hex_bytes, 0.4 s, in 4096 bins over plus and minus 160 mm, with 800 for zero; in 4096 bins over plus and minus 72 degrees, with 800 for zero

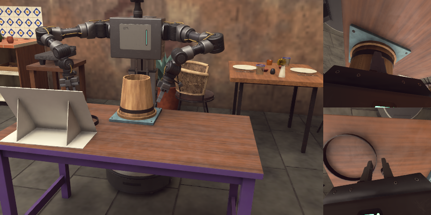R -551 561 1814, 12 99 0, 99 -12 6, 26. L -6 538 1694, -38 93 0, 1 1 -100, 0. Base. Camera 1380, 1 33 95, 100 -2 0

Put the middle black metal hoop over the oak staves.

7F67DE96E800800800C37800800800800800800FFA800800800
